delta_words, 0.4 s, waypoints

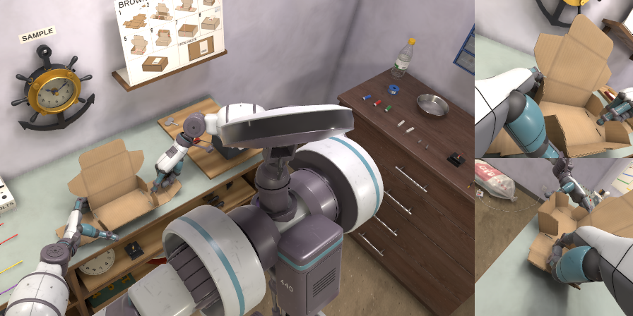R -115 1358 1083, -4 100 -4, -79 -5 -61, 0, tips 45 95 117, 40 136 150, 7 50 80. L -313 1337 885, 71 46 53, 60 0 -80, 119, tips 21 29 143, 30 -160 130, 5 -146 146. Base. Camera 1367, 8 74 67, 99 -11 0

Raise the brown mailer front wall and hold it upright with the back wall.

R right 1 down 10 away 1 tipaway 2 cw 1 tipright 2t500500499i497495501m500500501 L left 2 down 1 away 4 ccw 1t500495501i500508505m501503498 B500500500
